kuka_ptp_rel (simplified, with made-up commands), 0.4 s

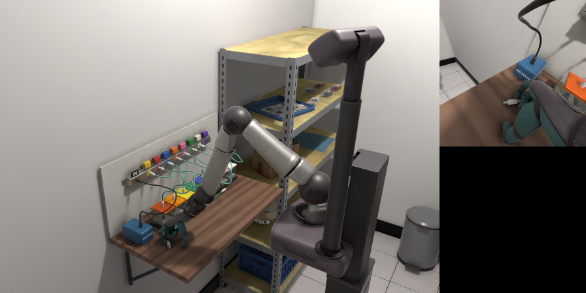R joints -15 53 -3 105 -60 -27 63, 532 211 867, -14 31 -94, 93 38 -1, 37, tips 15 10 115, 15 80 113, 7 44 74, -10 40 66, -21 40 60. Torso joints 760. Base. Camera -328 1153 1854, 51 -76 -41, -83 -56 0

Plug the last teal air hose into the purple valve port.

PTP_REL {A1 0.29, A2 1.22, A3 -0.12, A4 -1.62, A5 -3.92, A6 -0.78, A7 0.83}
GRIP(16.7)
SET_thumb({thumb_x 1.8, thumb_y 10.2, thumb_z -3.5})
SET_index({index_x 1.7, index_y -8.3, index_z -1.2})
